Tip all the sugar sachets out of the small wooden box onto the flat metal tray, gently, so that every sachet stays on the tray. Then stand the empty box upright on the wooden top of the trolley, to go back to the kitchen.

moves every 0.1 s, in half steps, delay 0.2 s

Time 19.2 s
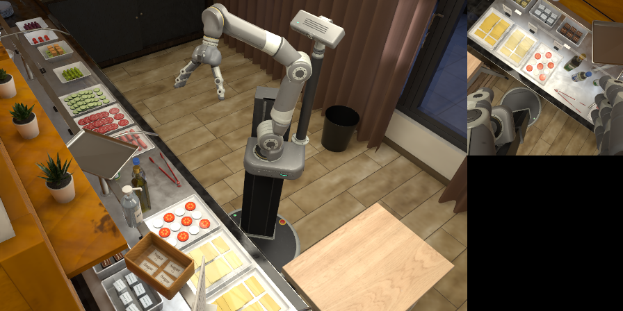C544 R474735585480590461407495537152t500408676i530590678m500590678r470590678e574721609

hold
R500496500
R500484500e500486500
R500472500e502468499
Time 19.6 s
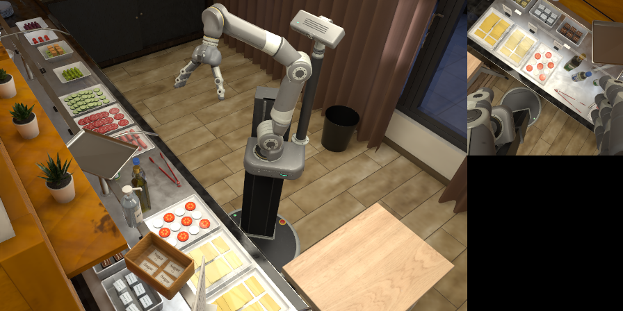C544 R474734585480590461407495537152t500408676i530590678m500590678r470590678e574721609

R500460500e500458500
R500450500e496458501
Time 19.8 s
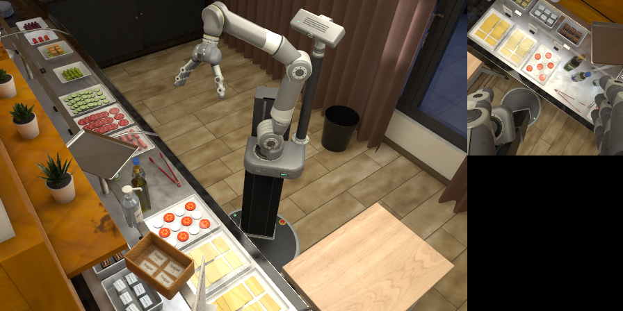C544 R474731585480590461407495537152t500408676i530590678m500590678r470590678e574718609

R500450500e496458501
R500456500e498458501
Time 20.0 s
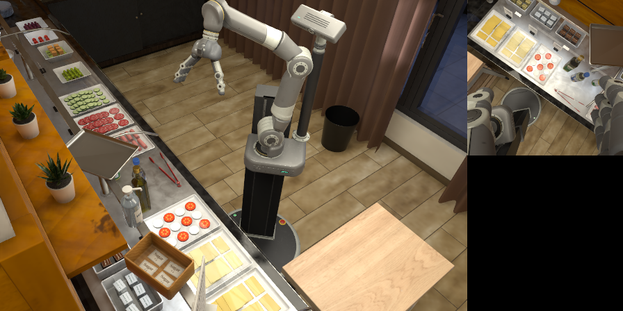C544 R475725585480590461407495537152t500408676i530590678m500590678r470590678e574713609

R500460500e500460500
R500462500e500460500
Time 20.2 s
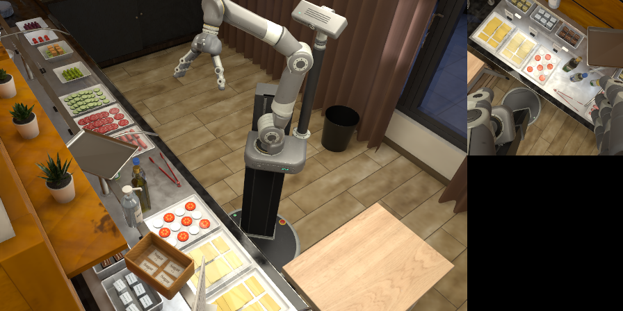C544 R475720585480590461407495537152t500408676i530590678m500590678r470590678e573708609

R500460500e500460500
R500460500e500460500
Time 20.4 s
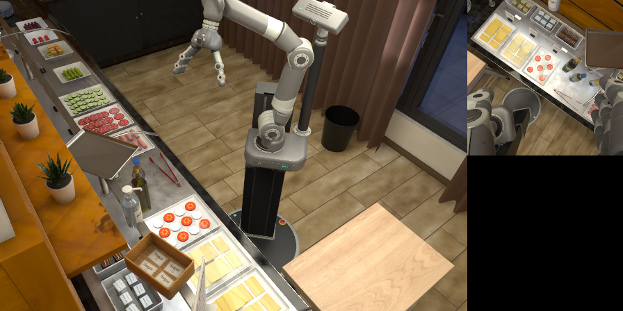C544 R475717585480590461407495537152t500408676i530590678m500590678r470590678e573706609

R500460500e500460500
R500460500e500460500
